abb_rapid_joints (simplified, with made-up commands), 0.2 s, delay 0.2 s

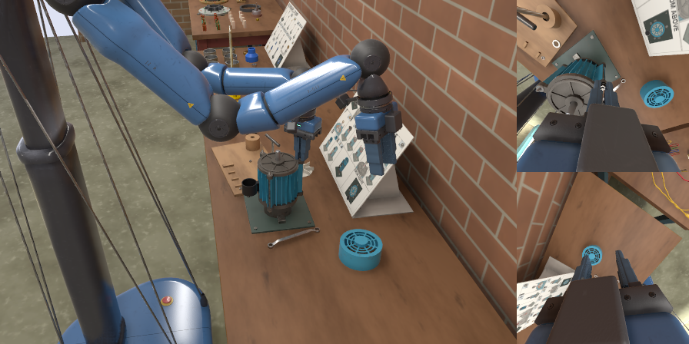R joints 8 36 83 -10 -107 36, 652 -334 366, 17 -19 -97, -74 -67 0, 46. L joints -24 28 67 0 -95 71, 557 5 195, 0 0 -100, 73 -68 0, 9. Torso joints 829. Base. Camera 284 -1138 906, 11 83 -55, 99 -14 -2
T_ROB_R: MoveAbsJ [8.0,36.0,82.8,-10.2,-107.0,35.8], v10, fine, tool0;
T_ROB_R: g_MoveTo 46.5;
T_ROB_L: MoveAbsJ [-23.9,27.7,67.0,-0.1,-94.7,71.1], v10, fine, tool0;
T_ROB_L: g_MoveTo 8.6;
Set_torso [829.3];
Set_base [0.0,0.0,0.0];

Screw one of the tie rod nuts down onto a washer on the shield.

T_ROB_R: MoveAbsJ [8.0,35.9,82.9,-10.2,-107.1,35.8], v10, fine, tool0;
T_ROB_L: MoveAbsJ [-23.9,27.8,67.1,-0.1,-94.9,59.1], v10, fine, tool0;
T_ROB_L: g_MoveTo 5.6;
Set_base [0.1,0.0,0.0];
